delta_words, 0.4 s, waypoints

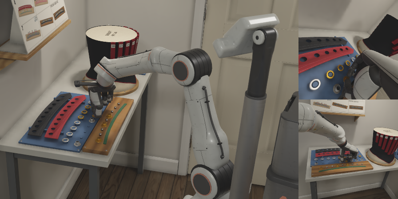R -167 950 1728, 0 100 0, -26 0 96, 0, tips 24 51 155, 26 80 157, 9 62 104, -14 57 93, -30 55 83. Base. Camera 955, 3 45 89, 100 -6 0

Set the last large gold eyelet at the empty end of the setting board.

R right 13 up 23 away 13 tipaway 0t502513494i503488494m500499491r500500493l501501494 B500501500
